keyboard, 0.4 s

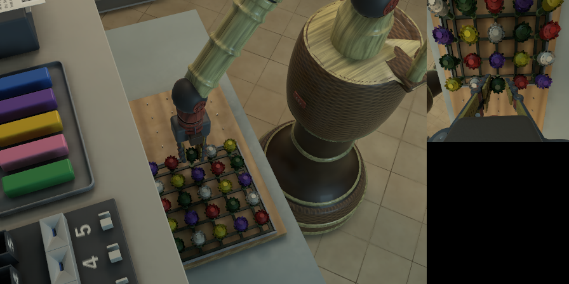R -31 1171 655, 0 100 0, -94 0 -34, 33. Camera 1272, 2 86 51, 100 -2 0

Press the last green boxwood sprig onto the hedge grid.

> a1 w1 x8
